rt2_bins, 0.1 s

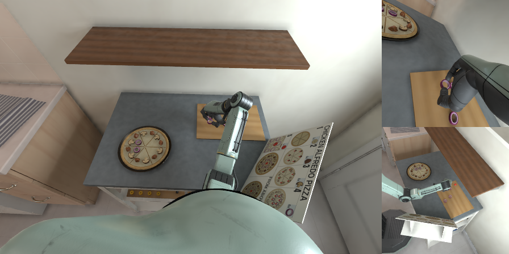R 648 184 51, 0 1 -100, 34 94 1, 12, tips 22 34 129, 23 78 130, 8 53 81, -13 50 71. Base. Head 26 54. Camera 96 32 772, 53 26 -81, 44 -90 0

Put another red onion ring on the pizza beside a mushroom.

0 117 136 130 128 129 136 233 128 128 128 128 128 128 128 128 128 128 128 128 128 128 128 128 128
